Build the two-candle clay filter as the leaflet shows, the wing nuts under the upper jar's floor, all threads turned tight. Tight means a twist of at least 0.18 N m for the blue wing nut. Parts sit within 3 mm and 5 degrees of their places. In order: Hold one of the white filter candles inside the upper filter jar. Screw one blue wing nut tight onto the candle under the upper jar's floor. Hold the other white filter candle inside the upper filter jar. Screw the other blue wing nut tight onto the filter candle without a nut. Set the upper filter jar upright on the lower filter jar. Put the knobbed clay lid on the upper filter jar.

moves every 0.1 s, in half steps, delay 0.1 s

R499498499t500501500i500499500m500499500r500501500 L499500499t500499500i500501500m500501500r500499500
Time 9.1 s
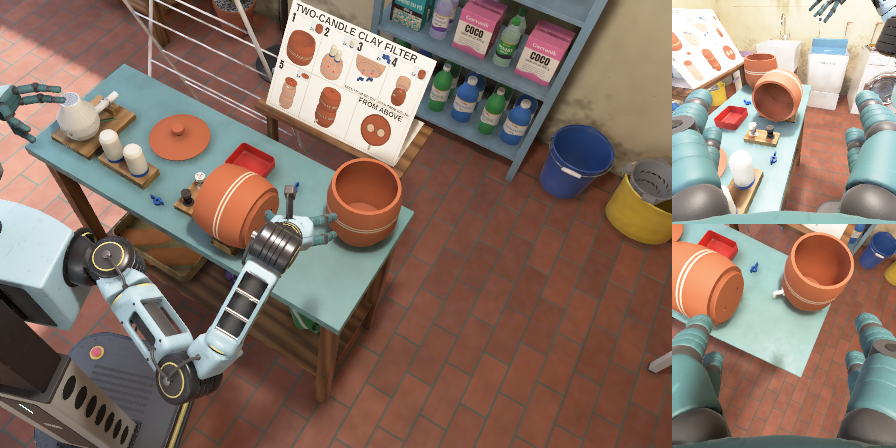C557 R499744405516573566599487490112t519434631i519566631m481566631r481434631e451758332 L344762489596507472472500404112t519566631i519434631m481434631r481566631e272809450

R503502521499502501500t500512500i500488500m500488500r500512500 L511512506498492510500t500488500i500512500m500512500r500488500
R511510554496504504500 L531530520493482525500
R521518596495506507500t500511500i500489500m500489500r500511500 L555550534488472540500t500489500i500511500m500511500r500489500
R529526629495508510500t500510499i500490499m500490499r500510499 L571564544486466550500t500489500i500511500m500511500r500489500
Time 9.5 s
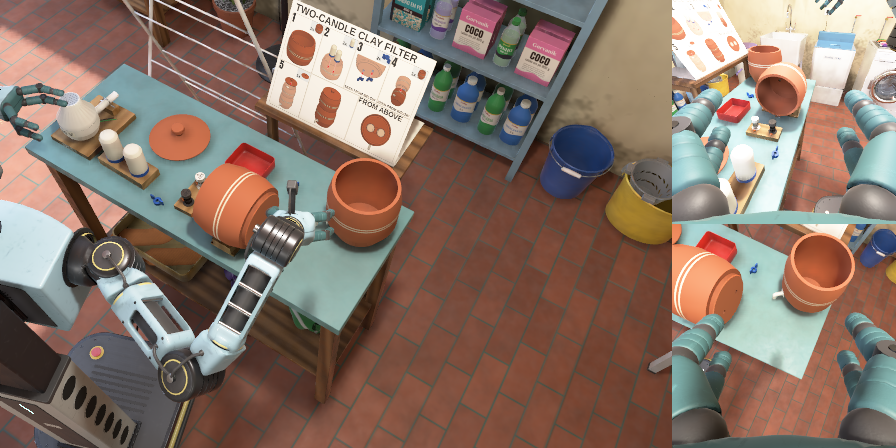C557 R501745411516575565599489488093t519446631i519555632m481555632r481445632e454756335 L348766492596516479479495402094t519554631i519445631m481445631r481555631e271807451

R531532652495508512500t500511500i500490500m500490500r500510500 L578572546484462554500t500489500i500511500m500511500r500489500
R530538660498506515500t500511500i500489500m500489500r500511500 L577574541485458556500t500489500i500511500m500511500r500489500
R524544663498506518500t500512500i500489500m500489500r500511500 L573572534485456556500t500489500i500511500m500511500r500489500
R518550661497506521500t500512500i500489500m500489500r500511500 L568568528488454556500t500496500i500509500m500509500r500491500e527468543
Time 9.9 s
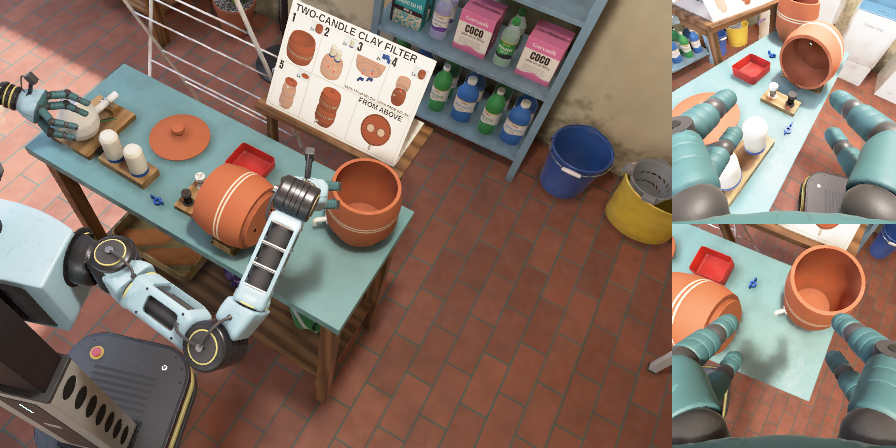C557 R506751436512578562599497485068t519459631i519543631m481543631r481457631e465751348 L361779499590544495503484401069t519542631i519456631m481456631r481544631e271802457

R508560659496506522500t500512500i500489500m500489500r500511500 L562564522487454554500t500496500i500504500m500504500r500496500e540468545
R499568656494506527500t500512500i500489500m500489500r500511500 L558560520488452553500t500500499i500500499m500500499r500500499e553466547
R488580649488508529500t500512500i500488500m500488500r500512500 L553554517488452553500t500492499i500510499m500510499r500490499e562462546
R479590642484510530500t500512500i500488500m500488500r500512500 L547548514490450552500t500499500i500502500m500502500r500498500
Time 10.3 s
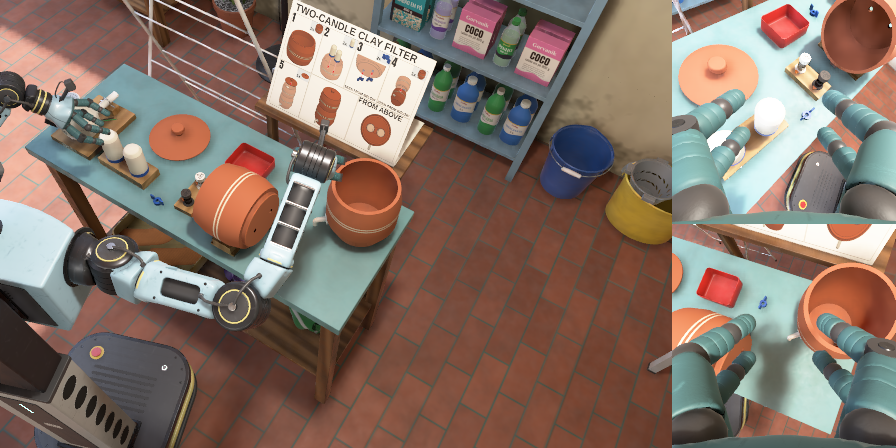C557 R508761460502581559598511482042t519473631i519531632m481531632r481469632e474752368 L371789503572569512532482407060t519538631i519461631m481461631r481539631e279797464

R468602633477514531500t500506500i500487500m500487500r500513500 L543542510490450552500t500491499i500514498m500514498r500486498
R459612622471516531500t500505500i500494500m500494500r500506500 L541540507490450552500t500502500i500498500m500498500r500502500
R451622608466520528500i500494500m500494500r500506500 L535534503490452552500
R445632595459524523500t500505499i500495498m500495498r500505498 L534532502490452552500e592438534
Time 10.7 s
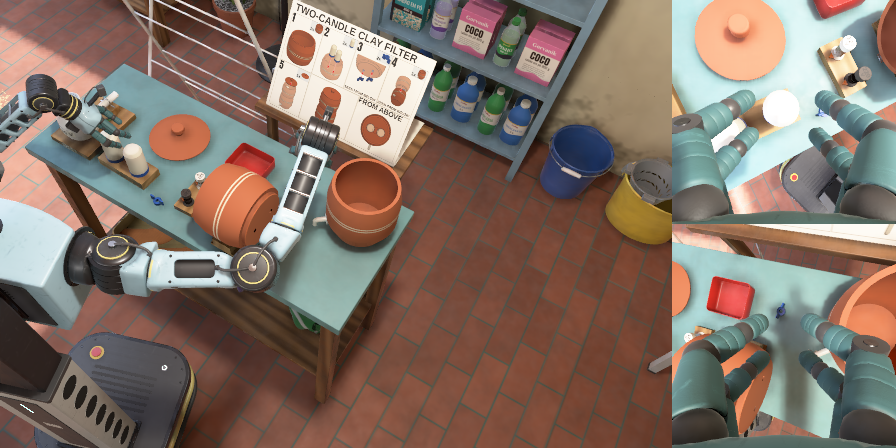C557 R503779480491588547593524472023t519481631i519521632m481521632r481479632e477757389 L377797505545587522560490420052t519535631i519467631m481467631r481533631e292790470

R443640580454528517500t500508497i500488496m500488496r500512496e477530625 L523522501492462542500e574442526
R444646569448530511500t500499500i500499500m500499500r500501500 L513512499e544458517
R450642555448534501500t500497501 L501504499499488511500
R457634541449534494500
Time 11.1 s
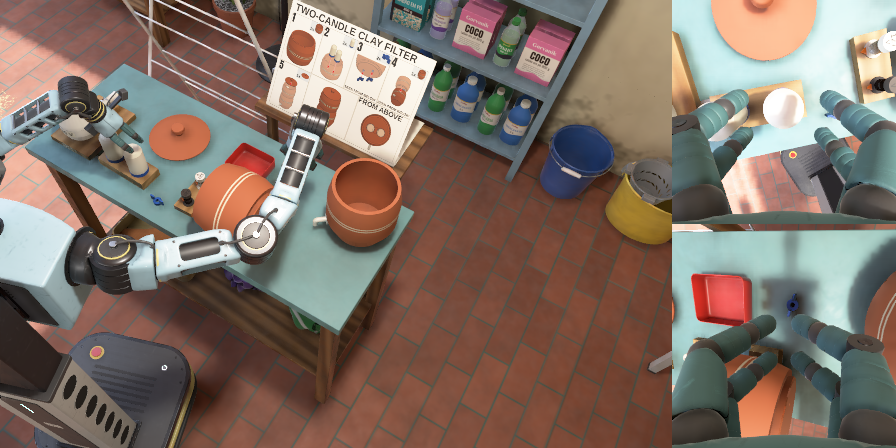C557 R495802492488596523585522452016t519483631i519516630m481516630r481484630e473762409 L380800505524594525573500432057t519537631i519464631m481464631r481536631e300783473

R468620531455534486500
R482604522464530481500i500501500m500501500r500499500 L499498499
R492574512476522482500
R496542504485512486500
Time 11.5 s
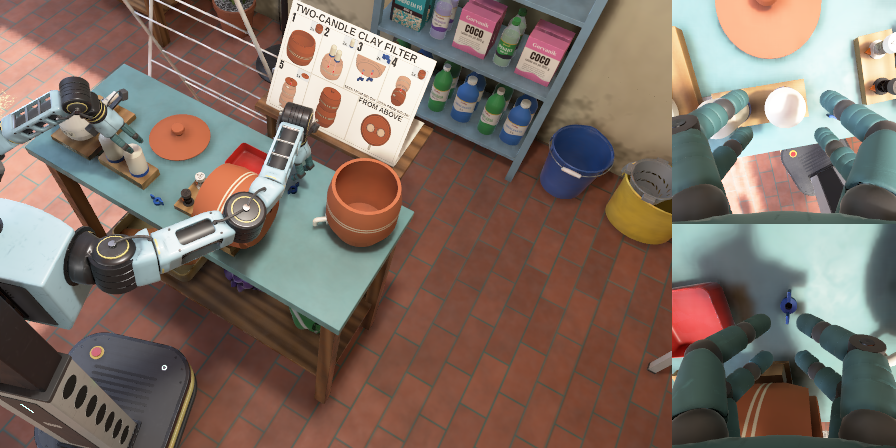C557 R492820496497600503576504435020t519482631i519518631m481518631r481482631e466766423 L380800505523594526574500432057t519537631i519463631m481463631r481536631e300783474

hold
hold
L497498497
hold
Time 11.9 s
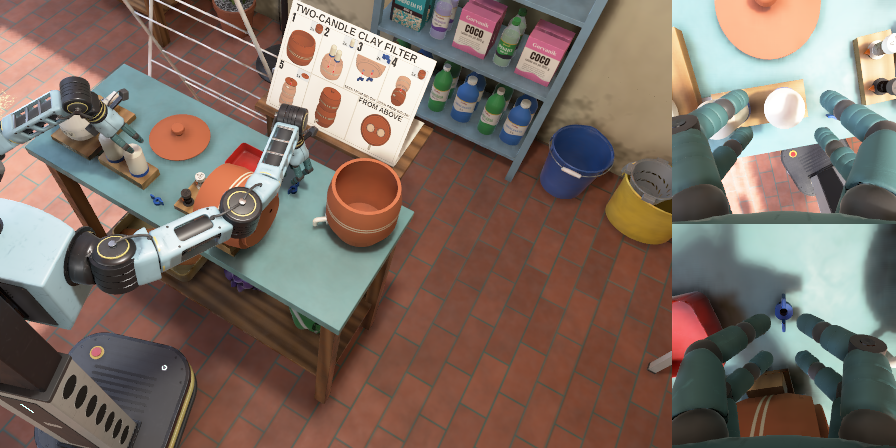C557 R492822496500600500575499433020t519482631i519518631m481518631r481482631e464766424 L380800505524594526574500432057t519537631i519463631m481463631r481536631e301783474

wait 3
R495496497 L495498497
hold
L495498497
hold
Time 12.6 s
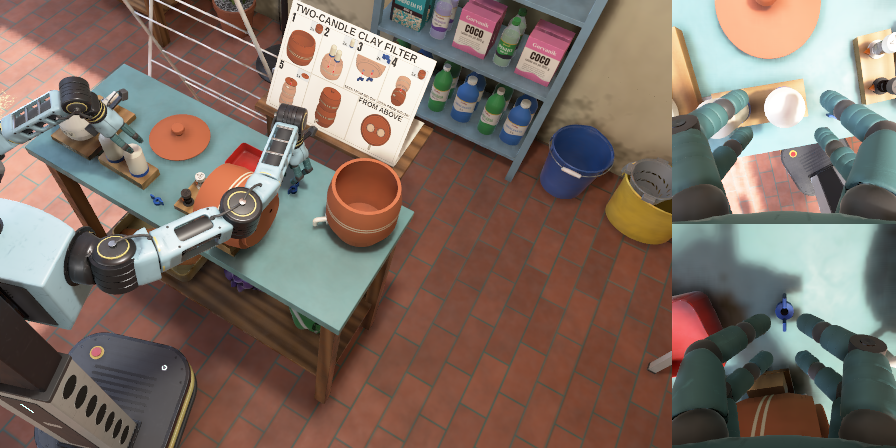C557 R491822497500600500575499433020t519482631i519518631m481518631r481482631e465766424 L380800505524594526574500432057t519537631i519463631m481463631r481536631e300783474

hold
R497500497 L497502497
R497514497501502501500 L499518499e496498501
R500530497 L500538497e487500501
R500550497 L500560500
R499562499500502500500 L499576499
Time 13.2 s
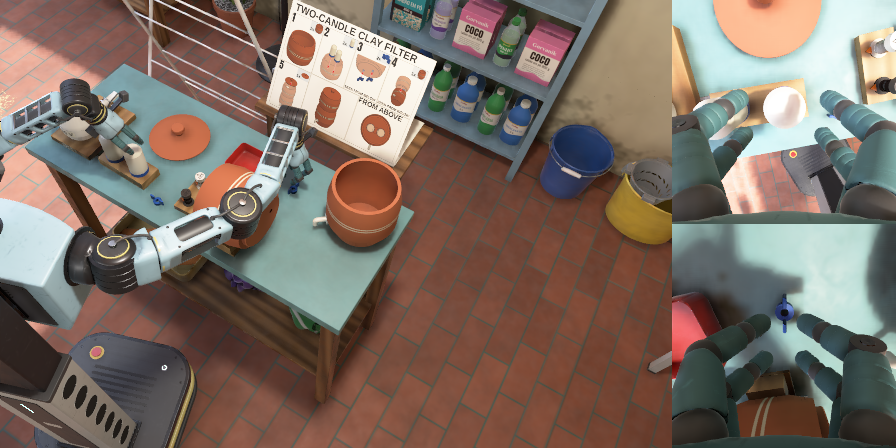C557 R492825496500600500574500433020t519482631i519518631m481518631r481482631e464767425 L380804505523594526574500432057t519537631i519463631m481463631r481536631e298783474

R499564499 L499580499
R499560499 L499574499
R499546499 L499558499500500500500
R497534497 L497540497
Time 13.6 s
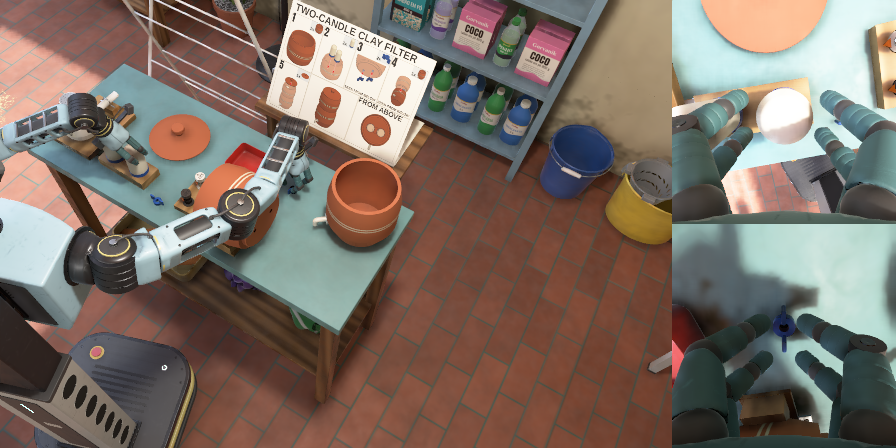C557 R492835497500600500574500432020t519482631i519518631m481518631r481482631e462771426 L380816505523594526574500432057t519537631i519463631m481463631r481536631e296787472

L497522497
hold
R497500497
hold
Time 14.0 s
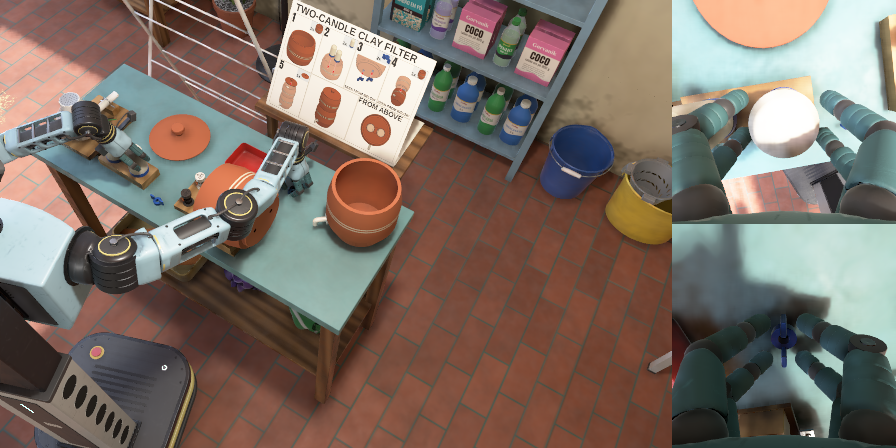C557 R492838497500600500574500432020t519482631i519518631m481518631r481482631e461772427 L380820505523594525574500432057t519537631i519463631m481463631r481536631e296788471

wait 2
Rt500506500i500495500m500495500r500505500 Lt500488500i500512500m500512500r500488500
hold
Rt500506500 Lt500488500i500512500m500512500r500488500
Rt500506500i500495500m500495500r500505500 Lt500493498i500512497m500512497r500488497
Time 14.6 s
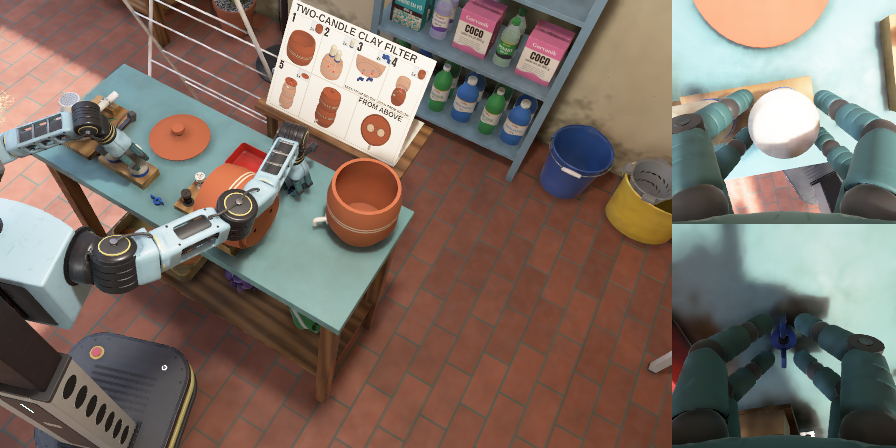C557 R492839497500600500574500432012t519487631i519515631m481515631r481486631e461772427 L380820505523594525574500432039t519527631i519472631m481472631r481528631e296788471

Rt500506500i500495500m500495500r500505500 Lt500482494i500528490m500528490r500472490
Rt500506500i500495500m500495500r500505500 Lt500472487i500542477m500542477r500458477
Rt500505500i500495500m500495500r500505500 Lt500472488m500542478
Rt500501500i500500499m500495500r500505500 Lt500474489i500540479m500540479r500461479
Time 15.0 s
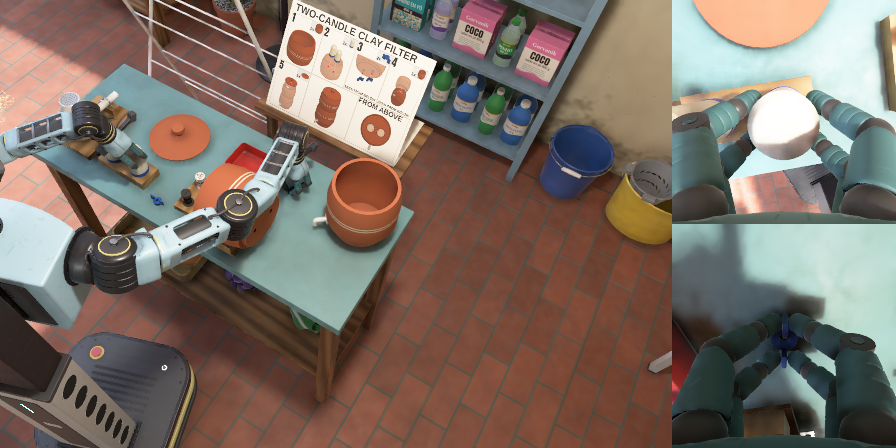C557 R492838497500600500574500432002t519492632i519511631m481510631r481490631e461772427 L380820505523594525574500432033t519524630i519475630m481475630r481524630e296788471

Rt500507496i500490495m500491496r500509496 Lt499476490i500538480m500539480r500462480
Rt500519489i500473484m500474484r500525484 Lt499477491i500538481m500538481r500463482
Rt500528481i500460470m500462469r500538469 Li500537481m500537481r500464482
Rt500529479i500458465m500460465r500540465 Li500537482m500537482
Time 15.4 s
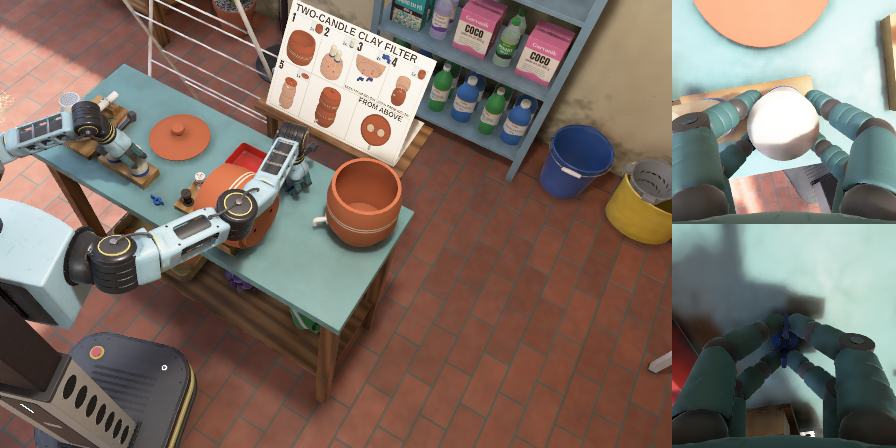C557 R492839497500600500574500432000t519494631i519510631m481508631r481493631e461772427 L380820505523594525574500432033t519524629i519475630m481475630r481524630e296788471

R497494497t500528480i500459466r500539467 L499496499t499478492i500536482
R497490497m500461466 L499492499
R497478497 L499482499
R497462497 L499472499m500536482r500465483
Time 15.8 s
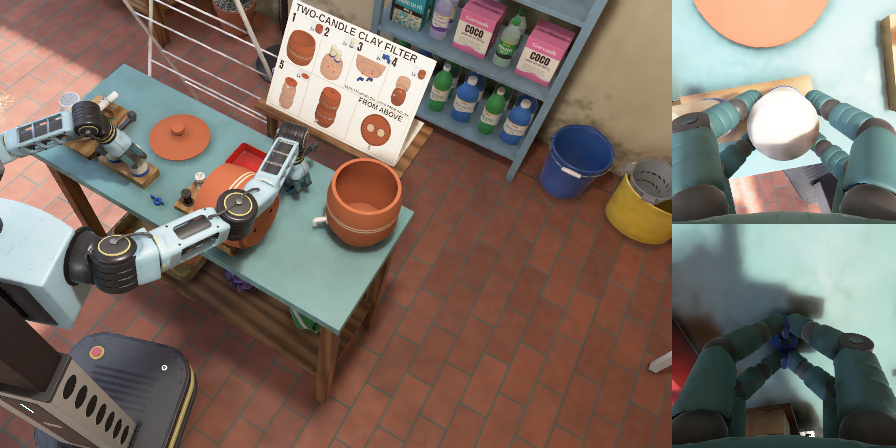C557 R492838497500600500574500432000t519495630i519509630m481507630r481493630e462772426 L380819505523594525574500432033t519524630i519475630m481475630r481524630e296788471

R497442497 L497458497
R497420497503500497500 L497444497
R495398497507500496500 L496428498
R495374497512500492500 L495410497
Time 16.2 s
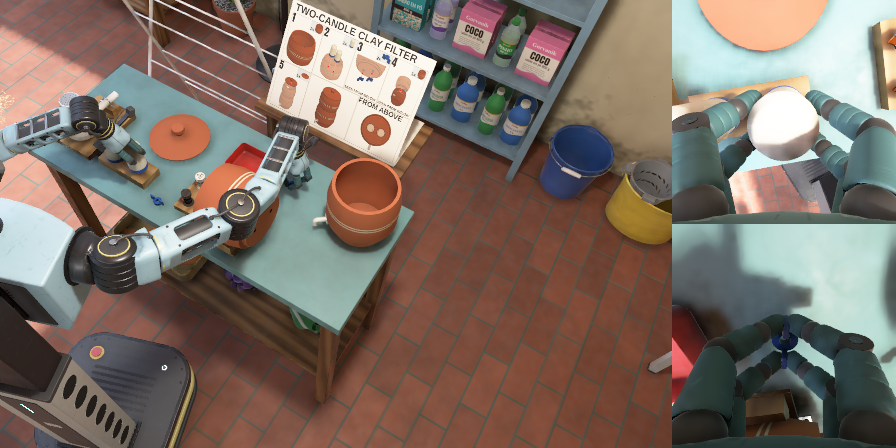C557 R492829497500600501574500432000t519495630i519509630m481507630r481493630e465768424 L380813505523594525574500432033t519524630i519475630m481475630r481524630e297785473

R496358496515500490500 L493390495499502501500
R496348496519500486500 L490368495e511414528
R496344493524500482500 L490352495500502500500e501380531
R495344491528500480500 L490342498503500497500e494366527
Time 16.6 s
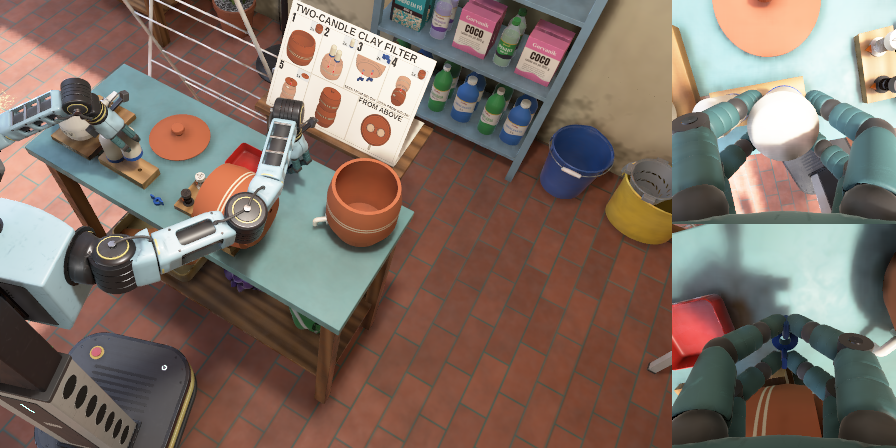C557 R492807497507599510574501432000t519495630i519509630m481507630r481493630e470761416 L380796505523594525573500432033t519524630i519475630m481475630r481524630e298773477

R495352491530500479500 L494346500505498493500e495368518
R495364494530500479500 L497356500506498492500
R495384497527500479500 L501374499509500492500e501412499
R495402497524500482500 L503394497509500492500e504424496
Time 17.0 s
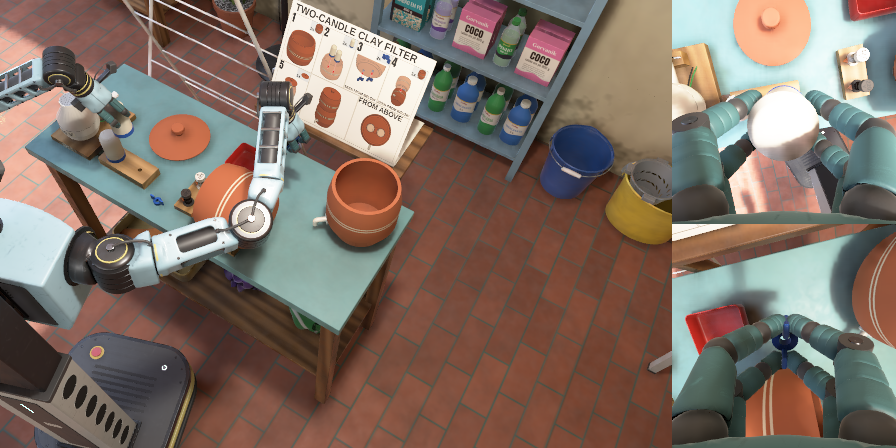C557 R492784496518595525574503433000t519495630i519509630m481507630r481493630e473756410 L379772505526593527573500432033t519524630i519475630m481475630r481524630e298755479

R495428497516500485500 L503422497507500493500e500440494
R497454497 L502452496e499462496
L500478497503500497500e504486499
Le501494499
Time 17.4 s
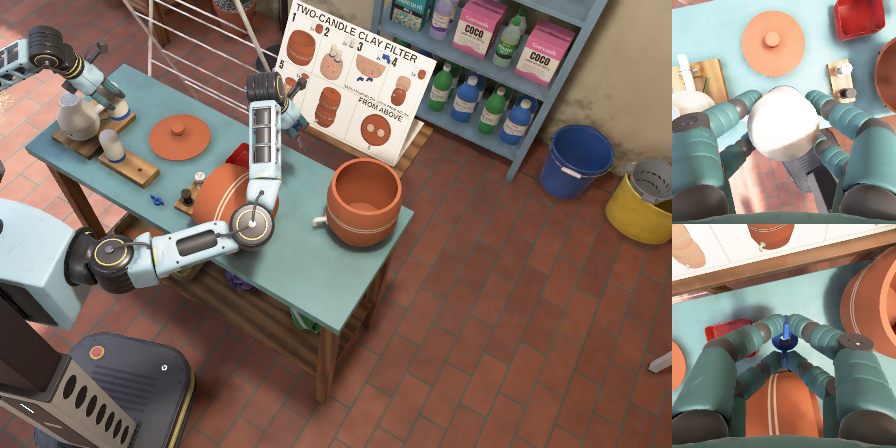C557 R492773496526591533574504433000t519495630i519509630m481507630r481493630e473754408 L380760505528591530573500432033t519524630i519475630m481475630r481524630e298747478

hold
L496498498
Rt500527481r500539466
hold
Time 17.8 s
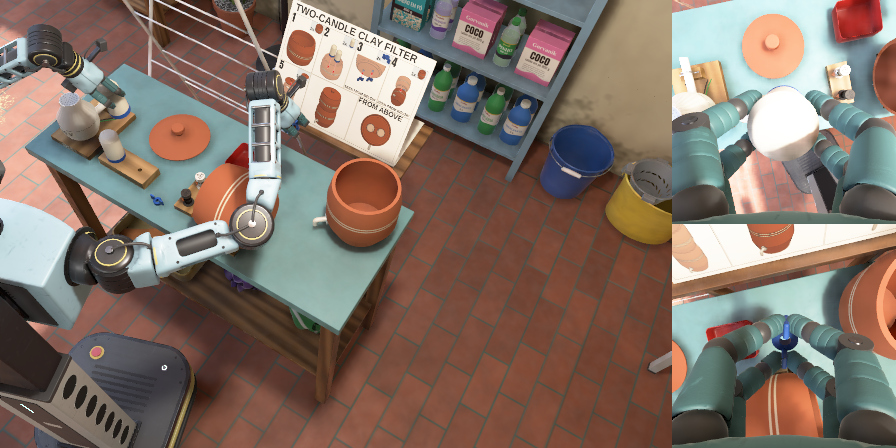C557 R492772496526591533574504433000t519495630i519509630m481507630r481493630e473754408 L380760505529591531573500432033t519524630i519475630m481475630r481524630e298747478

B500498496
B500491484
B500481466
B500472450
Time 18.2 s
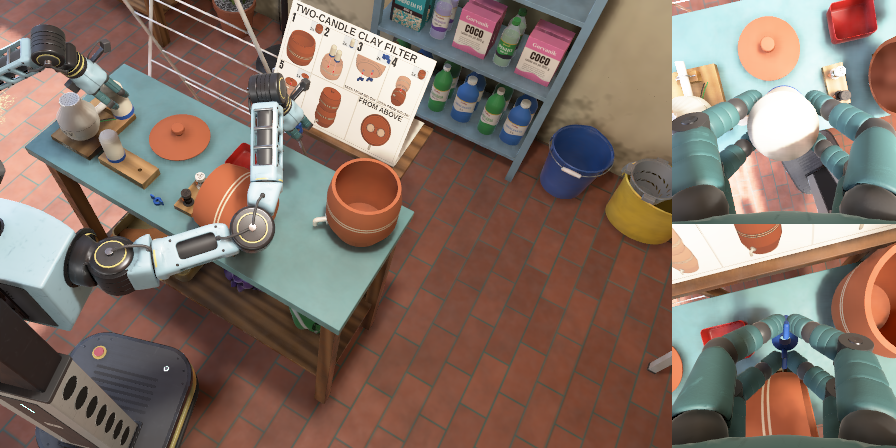C557 R499772489528591532571503429000t519495630i519509630m481507630r481493630e478754401 L388760503531591529570499429033t519524630i519475630m481475630r481524630e306747480

B499466440
B499462435
B499463435
B499467441
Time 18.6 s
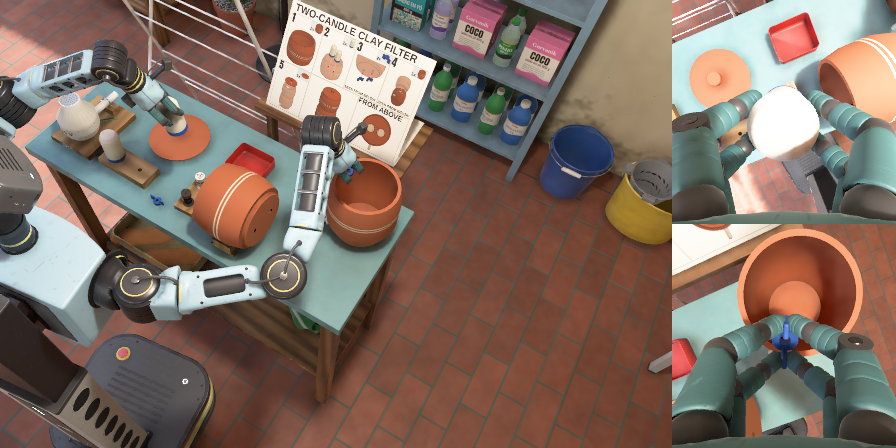C557 R534773453533591526556504417000t519495630i519509630m481507630r481493630e494754372 L428760488535591523555500417033t519524630i519475630m481475630r481524630e340747481

B499474453
B499482468
B500492485
hold
